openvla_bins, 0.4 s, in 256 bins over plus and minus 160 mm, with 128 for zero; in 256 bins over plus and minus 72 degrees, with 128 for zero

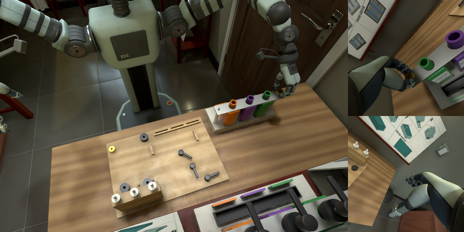R -406 -9 492, 4 54 84, -1 84 -54, 81, tips 13 -10 103, 18 89 104, 3 90 105, -11 90 102. L 406 -97 758, 3 52 85, -40 -78 49, 17, tips 15 -25 104, 19 -54 105, 5 -56 105, -8 -34 52. Base. Camera 1536, -3 -54 -84

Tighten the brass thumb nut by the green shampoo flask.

128 128 128 128 128 128 255 128 128 128 128 128 128 128 128 128 128 128 128 128 128 127 130 173 199 8 128 128 128 128 128 129 128 127 128 128 128 125 128 128 128
